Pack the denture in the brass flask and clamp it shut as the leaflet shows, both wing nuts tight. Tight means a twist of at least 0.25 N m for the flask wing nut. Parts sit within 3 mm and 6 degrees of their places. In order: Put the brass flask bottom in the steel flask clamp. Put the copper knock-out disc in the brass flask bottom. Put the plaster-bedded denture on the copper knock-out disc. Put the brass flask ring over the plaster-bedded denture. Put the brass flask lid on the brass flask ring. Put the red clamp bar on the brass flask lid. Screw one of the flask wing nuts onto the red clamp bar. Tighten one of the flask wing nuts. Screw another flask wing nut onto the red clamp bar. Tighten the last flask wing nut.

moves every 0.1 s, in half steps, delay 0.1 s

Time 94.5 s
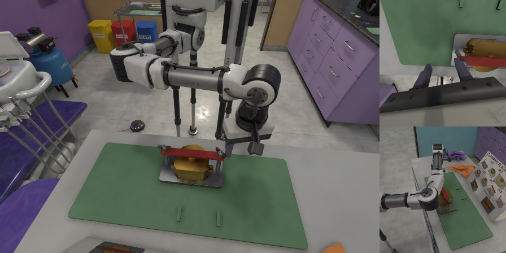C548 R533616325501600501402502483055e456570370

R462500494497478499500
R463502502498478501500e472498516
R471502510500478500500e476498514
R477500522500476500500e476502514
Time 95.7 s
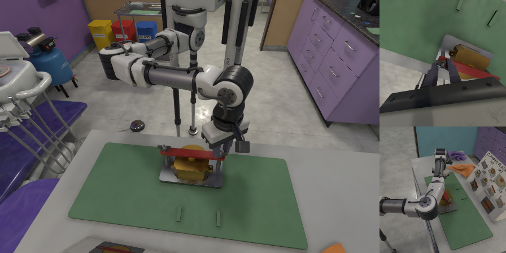C548 R520617327502600501411502454024e445572376

hold
R500500500501542502500
R500500500501582502500e502492499
R500500500500602500497e499484503
R500500500500602500509
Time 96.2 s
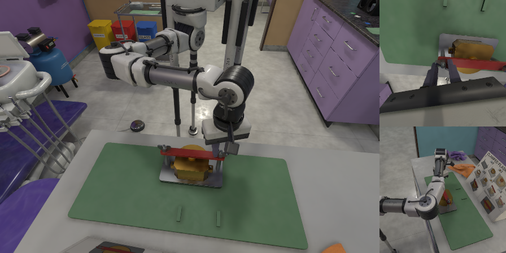C548 R520617327501600501401501489025e446572376

R500500500500604500500e503486501
R500500500501604502500
R500500500501604502500e500480504
R500500500500604500500
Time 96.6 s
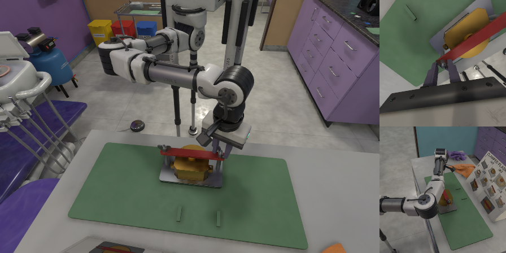C548 R520617327501600501419501559024e445569377

R500500500500604500500e500480504
R500500500502604499500
R500500500502604499500e502478504
R500500500501604502500
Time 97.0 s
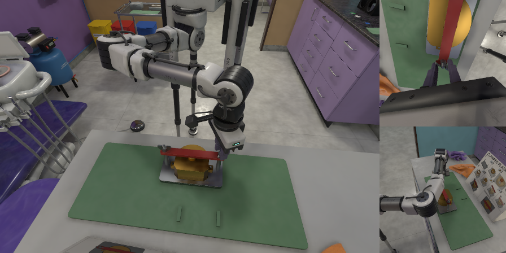C548 R520617327502600501479500598024e445565378

R500500500501604502500
R500500500500602500500e502482504
R500500500500594500500
R500498500500584500500e504476505
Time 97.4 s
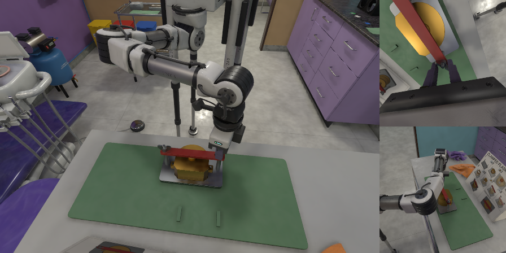C548 R520617327502600501549499587025e446561378

R500498500500566500500
R500498500500548500500
R500498500500526500500
R500498500500512500500
